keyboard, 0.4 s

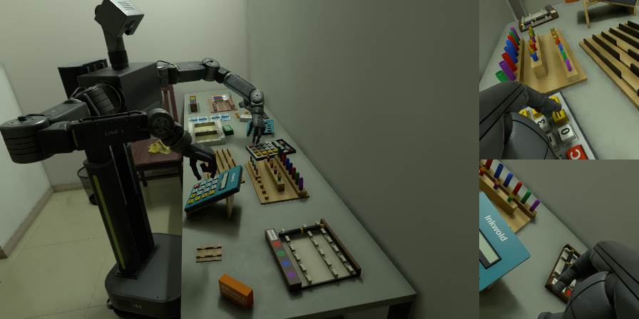R -124 428 755, 0 100 0, 98 0 19, 14, tips 13 21 105, 13 58 106, 6 36 62, -8 33 55, -18 33 50. L 20 578 1357, -34 93 -12, -33 0 95, 81, tips 12 10 103, 20 -86 105, 5 -89 106, -8 -33 56, -18 -33 50. Base. Camera 640, -3 45 89, 100 7 0

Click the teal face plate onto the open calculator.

R> x1 L> d9 r1 w27 i1 q17 l3 x23 thumb 0 -12 0 index 0 14 0 middle 0 15 -1
